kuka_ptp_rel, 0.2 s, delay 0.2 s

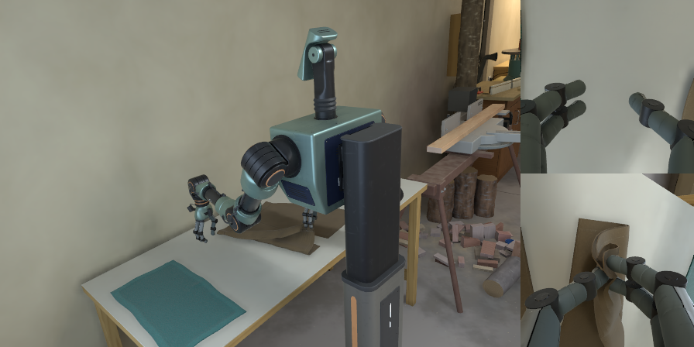R joints -9 18 115 54 -109 -92, 320 -178 87, -19 54 -82, -28 77 57, 0, tips 0 -7 142, 12 7 145, -12 6 144. L joints 35 -10 65 -8 -101 110, 593 155 88, 0 0 -100, 27 -96 0, 43, tips 0 31 145, 12 -29 146, -12 -29 146. Torso joints 786. Base. Camera -680 857 876, 73 -59 -35, -65 -75 -10

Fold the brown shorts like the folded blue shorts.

R: PTP_REL {A1 -0.11, A2 -0.82, A3 0.25, A4 -0.73, A5 -0.60, A6 -0.34}
L: PTP_REL {A1 0.04, A2 0.03, A3 -0.10, A4 0.04, A5 0.04, A6 0.00}
L: GRIP(43.9)
SET_base({forward 3.7, left -1.8, turn_left -0.27})
